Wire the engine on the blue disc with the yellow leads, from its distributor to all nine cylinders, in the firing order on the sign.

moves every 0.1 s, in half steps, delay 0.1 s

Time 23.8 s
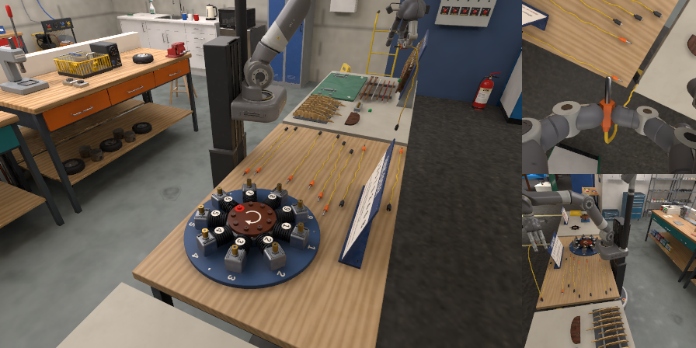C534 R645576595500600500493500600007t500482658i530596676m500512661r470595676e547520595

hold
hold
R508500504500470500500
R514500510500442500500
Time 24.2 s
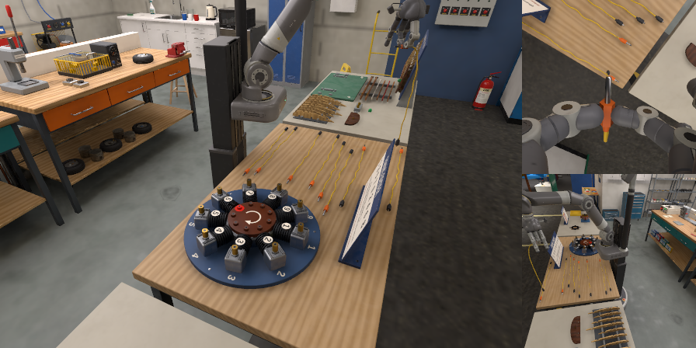C534 R645576595500600500488500599007t500482658i530596676m500512661r470595676e548521595

R516506509500434500500
R511514505502434499500
R499532491502436499500e492494496
R484552477499446498500e477484491
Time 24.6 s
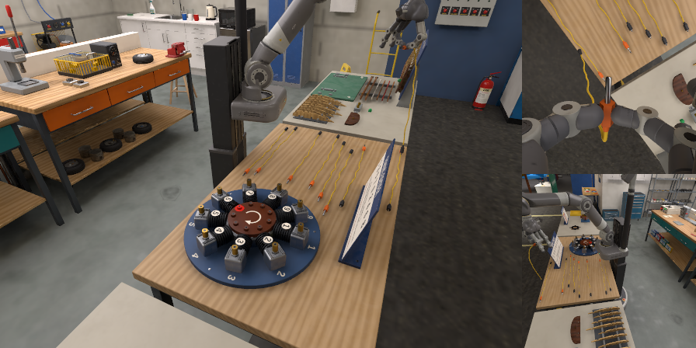C534 R648578597500600500441500581007t500482658i530596676m500512661r470595676e549522593

R470570465500468500500i500499501m500489493r500499500e463476484
R457580454
R453584447
R453584447502500499500
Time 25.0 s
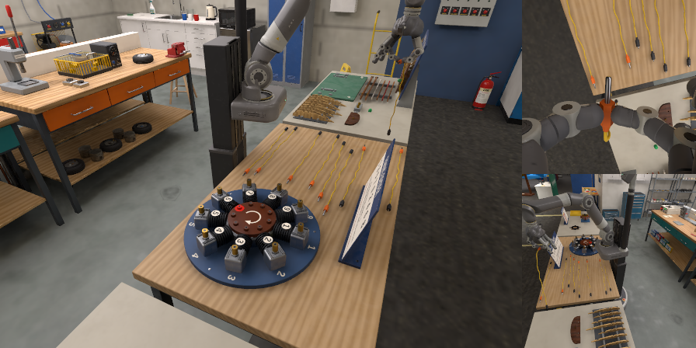C534 R641595588500600500426499567007t500482658i530595676m500512661r470594676e541517590

R454584449
R454582449501500502500
R454582449
R454584449
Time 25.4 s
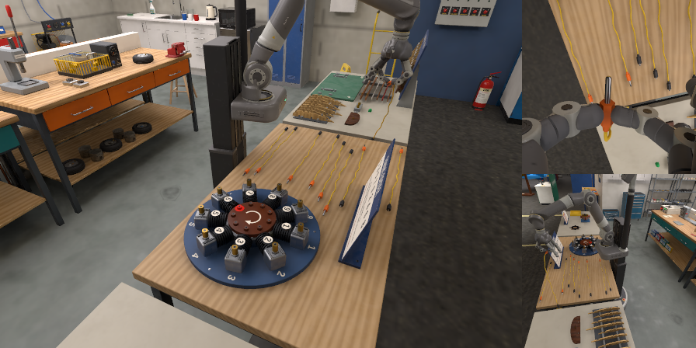C534 R630614577499600501426499567007t500482658i530595677m500512661r470594676e537514586

R453584447
R454584449
R454584449
R454584449
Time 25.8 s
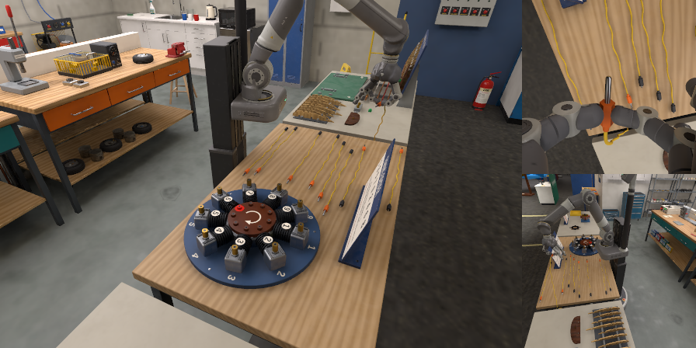C534 R620633565499600501426498567007t500482658i530595677m500512661r470594676e537515582

R453584447
R453584447501500502500
R454584449e515518447
R454584449e510520428
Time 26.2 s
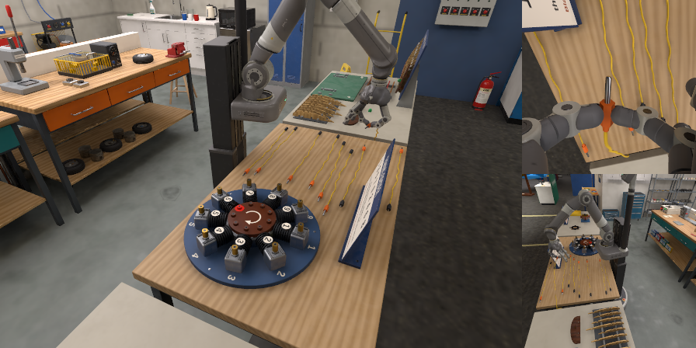C534 R610652554498600502426497567007t500482658i530595677m500512661r470594676e541518574

R453582447e509524424
R454582449e508530422
R454584449500500500500e508536418
R454584449e506542415
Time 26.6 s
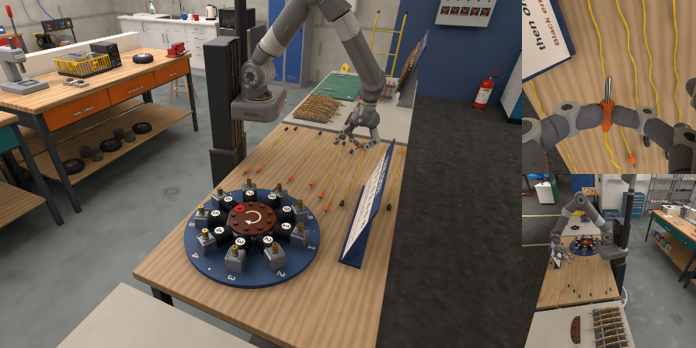C534 R599671543498600502426497567007t500482658i530595677m500512661r470594676e543525556

R452584450e504546416
R455582451500500500500e508548432
R462574458
R468564463
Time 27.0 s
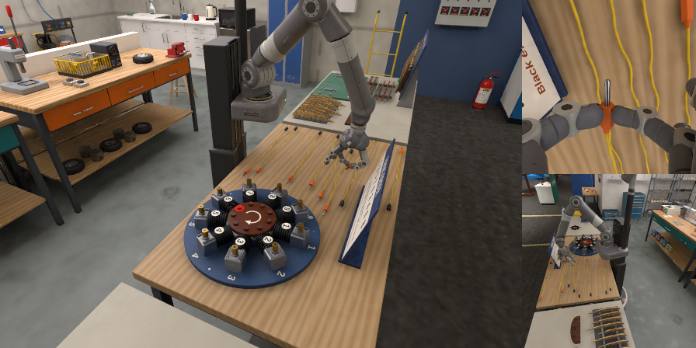C534 R590690532497600503426496567007t500482658i530595677m500512661r470594676e545535541

R477552472t500506497m500494497
R484542484m500496499
R491534489t500505498m500496499
R492530491t500502501i500530480m500501504r500530481
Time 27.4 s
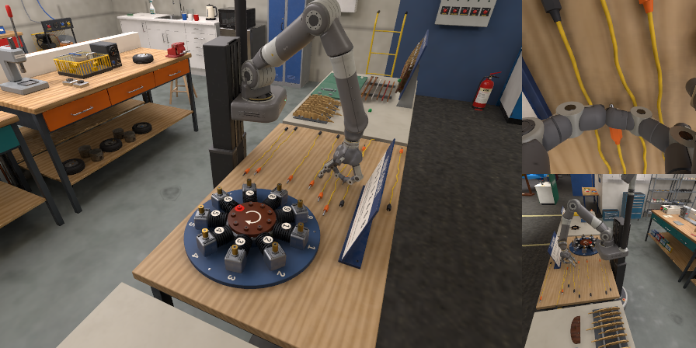C534 R585701527497600502426496567000t500486657i530595677m500505656r470594676e548542536

R494518494t500504501
Rt500505501m500501503
Rt500502499i500508493m500499500
R501498502t500502498i500502499m500498499r500502499
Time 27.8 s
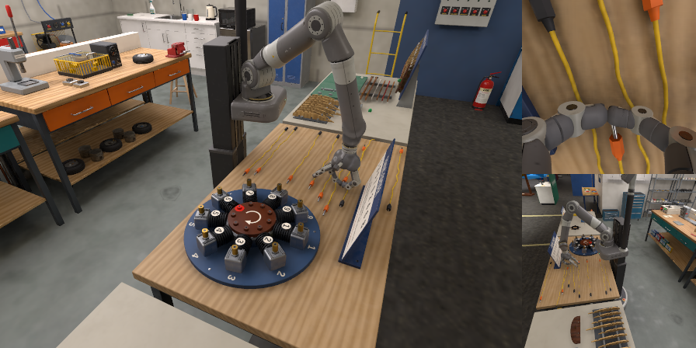C534 R584704526498600502426497567000t500487659i530623658m500507660r470623658e549544535

R502492503t500497498m500503499r500501500
R506482508t500491500i500501500m500511501
R509476513t500488501m500515501r500500499
R512476521500496500500t500491500
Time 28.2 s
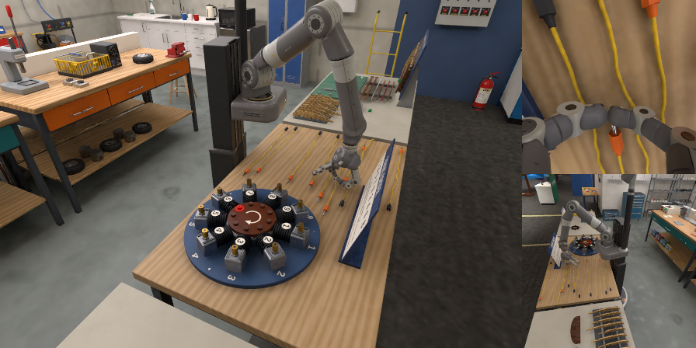C534 R585701527498600502426497567007t500483658i530625657m500513660r470623658e548541537

R514482529500492500500i500501499r500503497
R518490534500490500500r500503497
R518494538500488500500r500503497
R516496535501486502500t500499500r500503497
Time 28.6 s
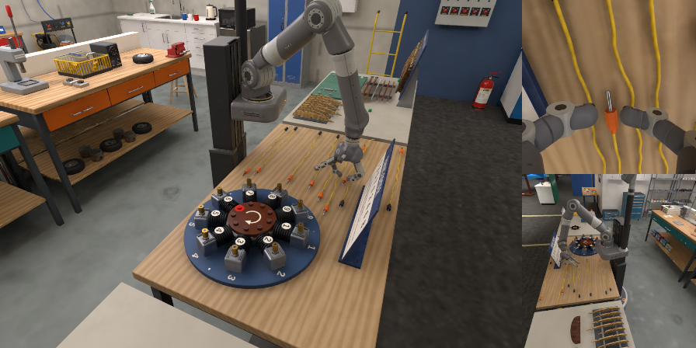C534 R589698534498600502422497562023t500476658i530623658m500522660r470620661e550539541

R513496530501488502500r500503497
R510496522500492500500r500503497
R505498511
R501500504r500503497
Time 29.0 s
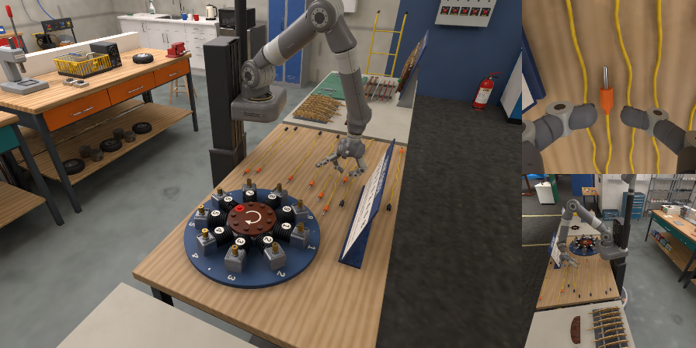C534 R591697540497600502417497556024t500475658i530623658m500522660r470618663e551538544

Rr500503497
hold
R499504498r500505496
R498516497
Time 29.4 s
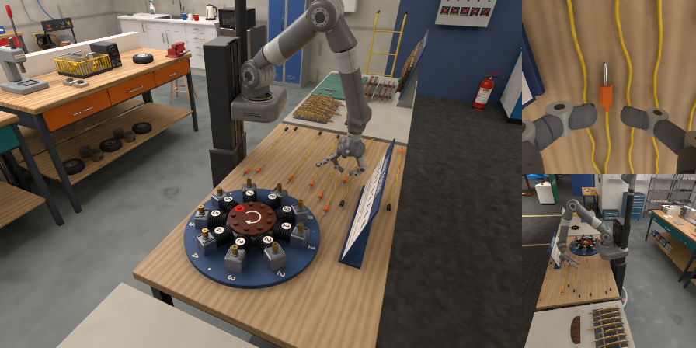C534 R591697540497600502417497556024t500475658i530623658m500522660r470616665e552539543

R497528495r500505496
R497534495r500505496
R498532497r500504496
R499522498
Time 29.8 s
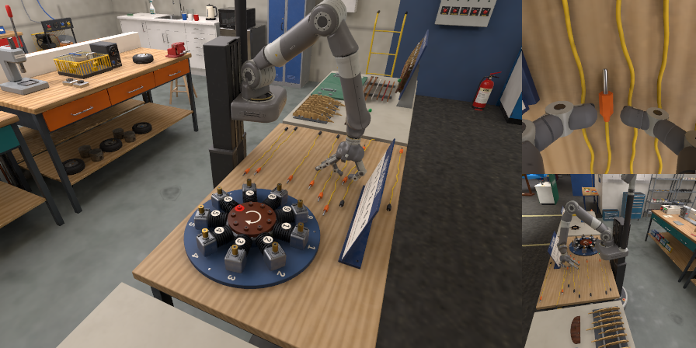C534 R590703539497600502417496556024t500475658i530623658m500522660r470621660e555544542

R500514500r500504496
hold
hold
hold
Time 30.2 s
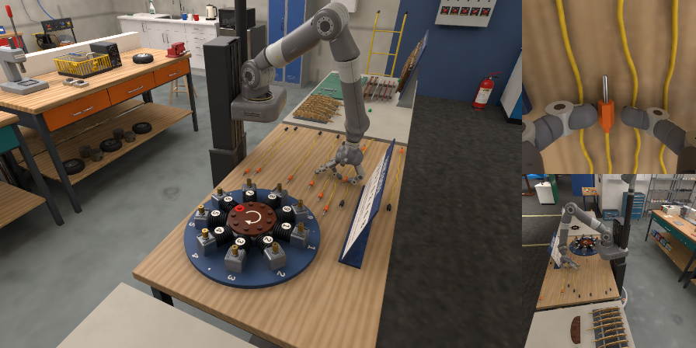C534 R590706539497600502417497556024t500475658i530623658m500522660r470621660e556545542

Rt500505500m500495500r500504497
hold
Rm500495500
R500502500t500504500m500495500
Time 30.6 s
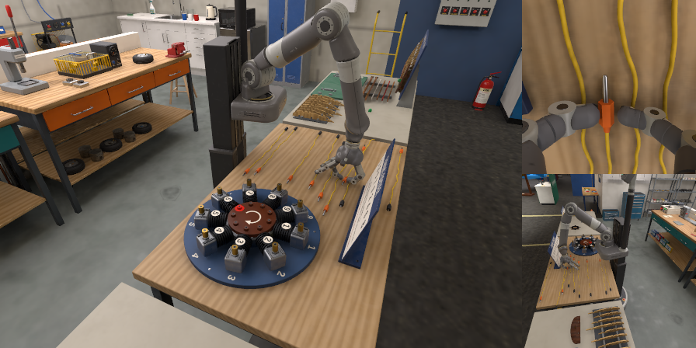C534 R590706539497600502417497556015t500479658i530623658m500518660r470624657e556545542

Rt500503500m500495500
Rt500503500m500495500
Rt500499500m500498500
Rt500502499i500501499m500496498r500499501
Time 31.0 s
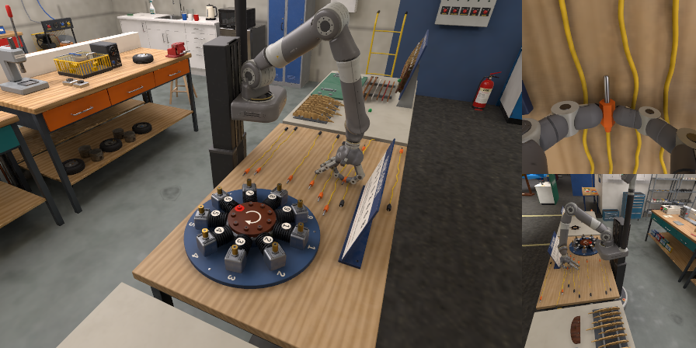C534 R591706539497600502417497556010t500481658i530623658m500514661r470625657e556545542

Rt500503498i500498502m500494497r500495504
Ri500496503r500493506
Ri500496503r500493506
Ri500497502r500492506
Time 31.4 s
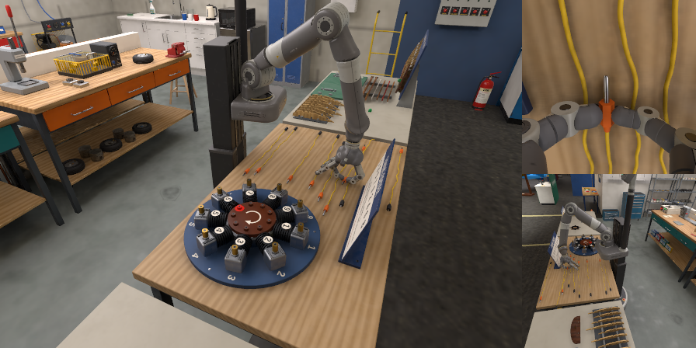C534 R590706539497600502417497556009t500481658i530617663m500513660r470619662e556545542

Rt500503499r500495504
Ri500501499
R500500500t500504499r500497502
R500496500m500495498r500498501
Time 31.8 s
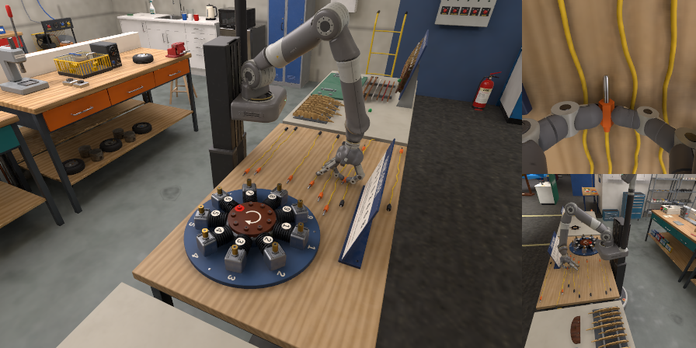C534 R590706539497600502417496556008t500481658i530615665m500512660r470614666e556545541

R501486502
R511464512i500502499m500494497r500498501
R518444524499502498500t500504498i500502499m500493496r500496503
R520434530498502497500t500505498i500501499m500492496r500494504
